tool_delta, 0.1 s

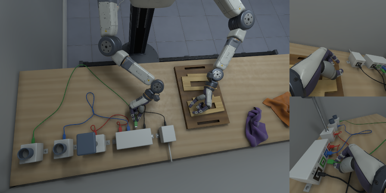R 59 875 137, 0 64 -77, -100 0 1, 0, tips 15 38 124, 16 53 126, 7 45 63, -10 43 57, -22 42 52. L 375 822 193, -72 56 -41, -37 18 91, 12, tips 15 -27 124, 16 -66 125, 6 -44 74, -10 -40 66, -21 -39 60. Base. Camera 907, 12 95 29, 99 -13 0

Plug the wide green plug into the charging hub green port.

R500499503501500499500t501508498i501491497m500500500r500499500l501499500 L500500500t500500500i499500500m500500500r500500500l500500500 B500500500
